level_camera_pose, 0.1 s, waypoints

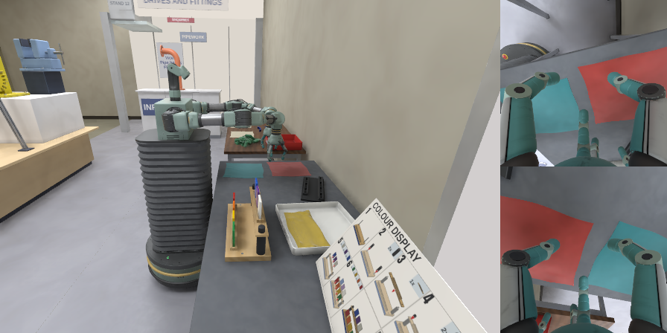R 162 503 1433, 0 100 0, -98 0 17, 82, tips 0 -49 147, 42 25 147, -43 25 147. L 142 504 1633, 0 100 0, 94 0 35, 82, tips 0 49 147, 42 -24 146, -42 -24 147. Base. Camera 617, 1 37 93, 100 -1 0
R540626608500600500402500517082t500500500i500500500m500500500 L535626658500600500594500535082t500500500i500500500m500500500 B500500500

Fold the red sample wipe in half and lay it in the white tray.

R543635605500600500402500519082 L538635656500600500593500536082i500500501m500499500 B500501500
